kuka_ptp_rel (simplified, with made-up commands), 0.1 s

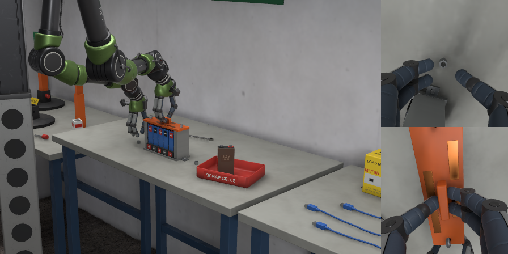R joints -53 17 72 -21 -54 -145, 441 200 143, 0 0 -100, -91 -43 0, 7, tips 0 -13 145, 12 10 146, -12 10 146. L joints 21 -17 94 -18 -40 -152, 370 358 51, 0 0 -100, 77 64 0, 28, tips 0 23 145, 12 -22 147, -12 -23 146. Torso joints 834. Base. Camera -117 -1840 708, 30 92 -27, 95 -31 0

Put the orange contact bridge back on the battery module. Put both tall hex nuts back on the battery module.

R: GRIP(7.2)
R: SET_thumb({thumb_x 0.0, thumb_y -2.2, thumb_z 0.1})
R: SET_index({index_x 0.0, index_y 2.1, index_z 0.0})
R: SET_middle({middle_x 0.0, middle_y 2.1, middle_z 0.0})
L: GRIP(29.7)
